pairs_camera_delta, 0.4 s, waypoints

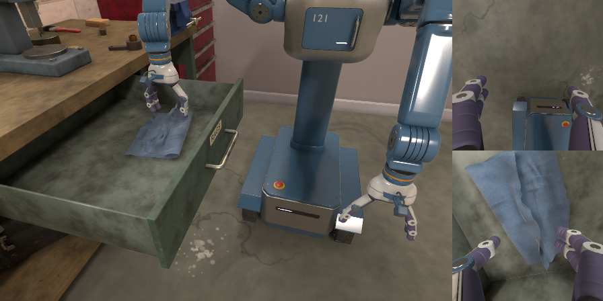R -173 -125 828, 4 80 60, -90 -24 37, 90, tips 0 -54 145, 12 53 147, -12 52 147. L 366 180 661, 1 83 55, -95 -16 25, 126, tips 0 75 145, 12 -74 147, -12 -74 147. Camera 1085, -3 -81 -59

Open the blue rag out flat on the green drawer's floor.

R: position x=+6 y=-9 z=-34 rotation rx=+0.4 ry=+16.0 rz=+12.3 grip=+1 thumb thumb_x=+0 thumb_y=+0 thumb_z=+0 index index_x=+0 index_y=+0 index_z=+0 middle middle_x=+0 middle_y=+0 middle_z=+0 | L: position x=+0 y=+0 z=+0 rotation rx=+0.0 ry=+0.0 rz=-0.1
